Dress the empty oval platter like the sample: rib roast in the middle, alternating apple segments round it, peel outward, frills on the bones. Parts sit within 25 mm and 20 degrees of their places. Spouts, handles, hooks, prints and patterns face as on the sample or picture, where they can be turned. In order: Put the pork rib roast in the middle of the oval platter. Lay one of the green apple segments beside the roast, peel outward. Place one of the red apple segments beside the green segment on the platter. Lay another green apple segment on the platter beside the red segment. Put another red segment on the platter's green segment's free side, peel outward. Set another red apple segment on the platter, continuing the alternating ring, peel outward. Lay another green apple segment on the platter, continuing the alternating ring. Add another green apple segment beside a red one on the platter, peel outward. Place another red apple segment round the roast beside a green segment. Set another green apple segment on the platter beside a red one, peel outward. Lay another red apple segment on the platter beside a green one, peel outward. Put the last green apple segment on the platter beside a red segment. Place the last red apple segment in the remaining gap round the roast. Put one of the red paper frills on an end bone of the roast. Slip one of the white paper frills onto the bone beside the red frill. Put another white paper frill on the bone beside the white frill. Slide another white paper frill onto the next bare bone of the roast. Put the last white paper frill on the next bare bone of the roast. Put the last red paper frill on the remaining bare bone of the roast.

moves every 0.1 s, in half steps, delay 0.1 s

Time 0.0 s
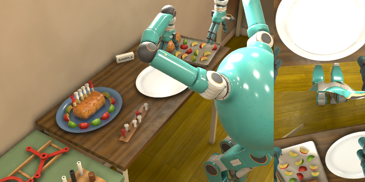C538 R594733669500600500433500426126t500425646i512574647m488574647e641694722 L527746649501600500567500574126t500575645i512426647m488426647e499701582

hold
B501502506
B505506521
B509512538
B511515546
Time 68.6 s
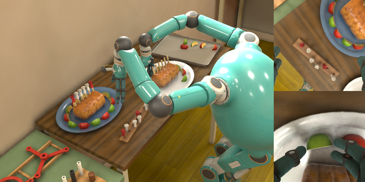C538 R496786664500600500546501589044t500469646i512532647m488529646e563720697 L464738564479598501474493596126t500575645i512426647m488426647e510717508

R533438573500502500500m500504500
R560452590500504500500i500501500
R580468597500508500500e584472581
R590482595499510498500e596478579
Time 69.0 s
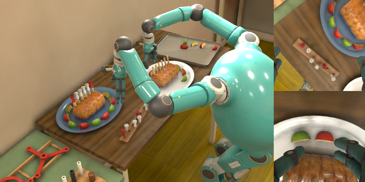C538 R506775680499600500548501588050t500466646i512533646m488533646e577714712 L464738564479598501474493596126t500575645i512426647m488426647e510717508

R596488594499510498500e602484573
R599494591501510497500
R601496590502512499500
R603502587500512500500
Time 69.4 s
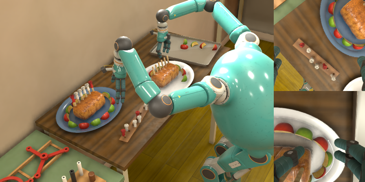C538 R527772700499600500554500584050t500466646i512533646m488533646e600712726 L464738564479598501474493596126t500575645i512426647m488426647e510717508

R604502585499512498500
R606504584499512498500
R605506581499512498500e617510518
R607508582499512498500e614512509
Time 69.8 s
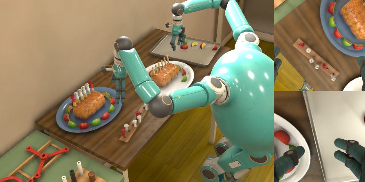C538 R550773719499600500562501579050t500466646i512533647m488533646e626715734 L464738564480598501474493596126t500575645i512426647m488426647e510717508

R607508582500512500500e611518501
R607512580502510499500e609520493
R606514578502510499500
R597518568499512498500
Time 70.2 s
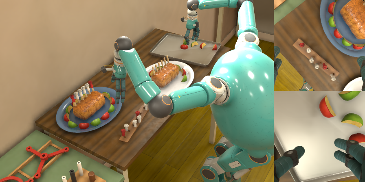C538 R574775736499600500568500573050t500466646i512533647m488533646e651719732 L464738564479598501474493596126t500575645i512426647m488426647e510717508

R580520557499510498500
R552522538500506500500
R527520521500504500500
R511514507
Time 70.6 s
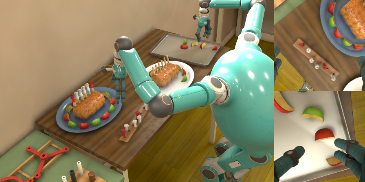C538 R589780746499600499573501569050t500466646i512533647m488533646e661722729 L464738564479598501474493596126t500575645i512426647m488426647e510717508

hold
hold
hold
R497506497502502499500
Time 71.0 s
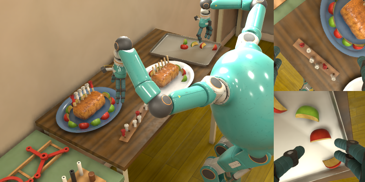C538 R590781747500600500573501568050t500466646i512533647m488533646e661722729 L464738564479598501474493596126t500575645i512426647m488426647e510717508

R496512495
R497524497
R499536498
R500540500
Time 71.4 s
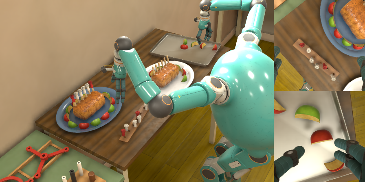C538 R589786746500600500574500568050t500466646i512533647m488533646e661722730 L464738564479598501474493596126t500575645i512426647m488426647e510717508

R500538500
R500530500
R500518500t500504500i500496500m500496500
R500508500t500512500i500488500m500488500
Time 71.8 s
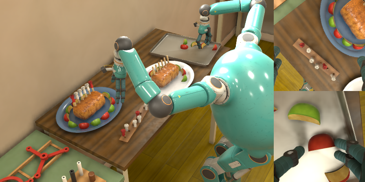C538 R589792746500600500574500568049t500467646i512533647m488532646e660723730 L464738564479598501474493596126t500575645i512426647m488426647e510717508

R500504500t500512500i500488500
R500502500t500501500i500500499m500501500
Rt500502498i500497498m500503499
Rt500505497i500495498m500502499
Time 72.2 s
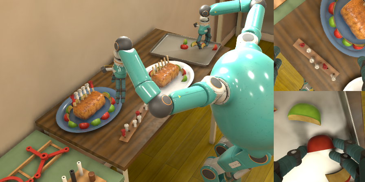C538 R589793746500600500574500568041t500471646i512530646m488527646e660723730 L464738564479598501474493596126t500575645i512426647m488426647e510717508

hold
Rt500507499i500493499m500497500
R500496500t500506499
R500490500
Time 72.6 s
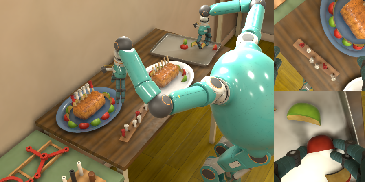C538 R589793746500600500574500568038t500472645i512530646m488525646e660723730 L464738564479598501474493596126t500575645i512426647m488426647e510717508

R500472500i500492499
R497452497
R480432483
R459422469500496500500
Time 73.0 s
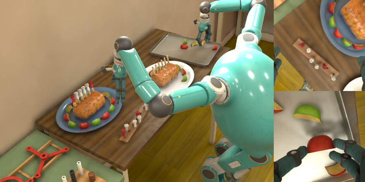C538 R587783745500600500574500567038t500472645i512530647m488524646e660722730 L464738564479598501474493596126t500575645i512426647m488426647e510717508

R431432448499490498500
R410450432499486498500e413470517
R398466421500480500500e399468513
R397474419500476500500
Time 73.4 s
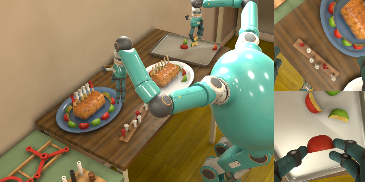C538 R569771731500600500566500575038t500472645i512530647m488524646e643716733 L464738564479598501474494596126t500575645i512426647m488426647e510717508

R399484416500476500500
R396488415500474500500
R399494416500474500500e388480483
R400496414498474501500e387480472
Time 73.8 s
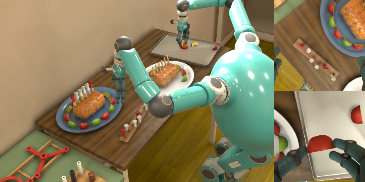C538 R547768713501600501551499586038t500472645i512530647m488524646e618712732 L464738564479598501474494596126t500575645i512426647m488426647e510717508

R399496412499474503500
R399500410499474503500
R401504409500476500500
R403506411500476500500e394500437
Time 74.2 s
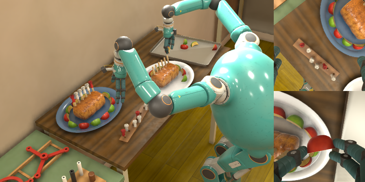C538 R525768694501600500533500594038t500472645i512530647m488524646e592711722 L464738564479598501474494596126t500575645i512426647m488426647e510717508

R406508408501474502500
R408510405501474502500
R411514402499474503500
R415522401499474503500
